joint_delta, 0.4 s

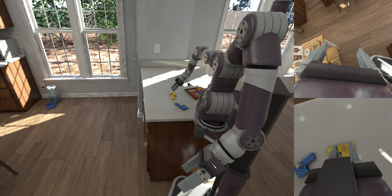R joints 56 73 7 71 -120 -42 45, 444 -522 79, 52 28 -81, 47 -88 0, 35. L joints 112 3 26 134 82 43 -10, 103 484 307, 57 37 -73, 8 -91 -40, 94. Torso joints 929. Base. Camera 90 803 769, 37 -77 -51, -90 -44 1

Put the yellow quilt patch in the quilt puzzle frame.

R490547499460512507496500 B500500500
